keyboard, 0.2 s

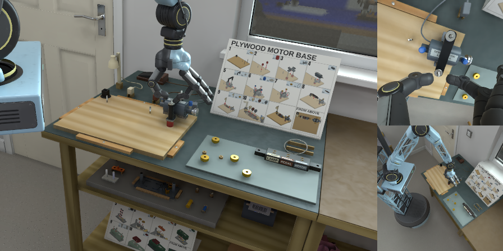R -12 501 1105, 5 100 -2, 99 -5 -12, 25, tips 0 -26 158, 30 124 157, 0 23 161, -30 124 157. Base. Camera 615, 4 48 88, 100 -8 0

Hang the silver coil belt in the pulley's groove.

> d29 r9 s4 e2 x7 middle 0 -1 -1
